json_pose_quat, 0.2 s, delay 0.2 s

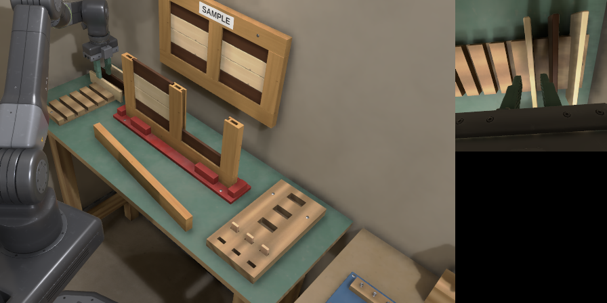R 698 239 86, -1 0 -100, 94 -33 0, 28. Base. Camera -413 -644 973, 70 25 -66, 40 -91 8
{"arm": {"position": [0.698, 0.239, 0.086], "rotation": [0.000, 0.815, 0.580, -0.004], "gripper": 0.028}, "base": [0.000, 0.000, 0.000]}

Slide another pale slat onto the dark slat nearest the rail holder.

{"arm": {"position": [0.698, 0.237, 0.081], "rotation": [0.000, 0.815, 0.580, -0.002]}}
